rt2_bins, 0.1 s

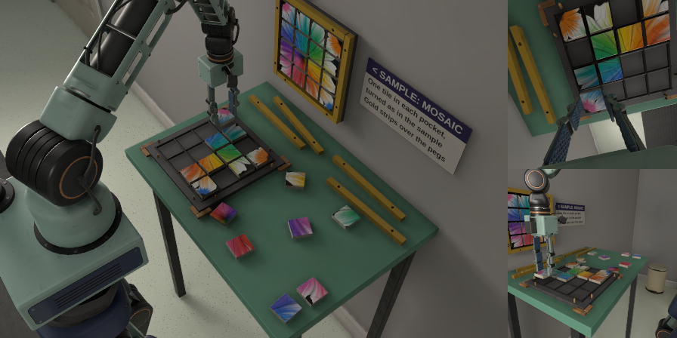R 508 261 59, 0 0 -100, -100 0 0, 46. Base. Camera -58 -628 1035, 39 53 -75, 80 -60 0

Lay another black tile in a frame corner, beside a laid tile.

0 128 128 127 128 128 128 187 128 128 128
